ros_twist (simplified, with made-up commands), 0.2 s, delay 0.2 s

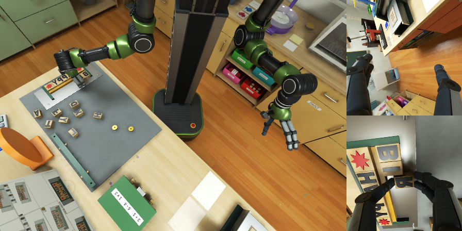R 111 -643 36, -1 0 -100, 72 69 0, 35, tips 0 -26 145, 12 26 147, -12 26 147. L 495 295 251, 77 14 -62, -61 -9 -78, 126, tips 0 75 145, 12 -74 147, -12 -74 147. Base. Camera 679 -203 869, -41 10 -91, 2 99 10

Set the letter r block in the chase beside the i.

right_twist: {linear: {x: 0.001, y: 0.008, z: -0.003}, angular: {x: 0.00, y: 0.00, z: 0.00}}
right_gripper: {position: 0.020}
right_thumb: {thumb_x: 0.000, thumb_y: -0.012, thumb_z: 0.004}
right_index: {index_x: 0.000, index_y: 0.008, index_z: 0.002}
right_middle: {middle_x: 0.000, middle_y: 0.006, middle_z: 0.002}
left_twist: {linear: {x: 0.000, y: 0.000, z: 0.000}, angular: {x: 0.00, y: 0.00, z: 0.00}}
left_gripper: {position: 0.126}
left_thumb: {thumb_x: 0.000, thumb_y: 0.000, thumb_z: 0.000}
left_index: {index_x: 0.000, index_y: 0.000, index_z: 0.000}
left_middle: {middle_x: 0.000, middle_y: 0.000, middle_z: 0.000}
cmd_vel: {linear: {x: 0.000, y: 0.000}, angular: {z: 0.00}}
